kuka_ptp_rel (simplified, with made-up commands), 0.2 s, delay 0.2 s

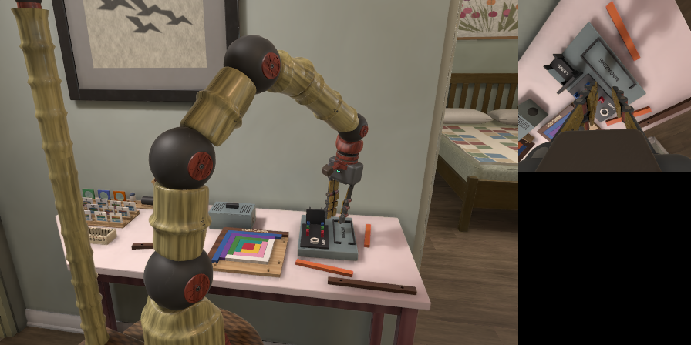R joints 21 8 30 84 8 59 -2, 580 -171 107, 3 11 -99, -38 -92 -11, 30. Torso joints 19. Base. Camera -419 -391 596, 85 41 -33, 43 -90 -1

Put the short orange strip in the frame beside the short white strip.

PTP_REL {A1 0.72, A2 6.09, A3 -1.90, A4 -6.24, A5 -1.64, A6 2.08, A7 -6.96}
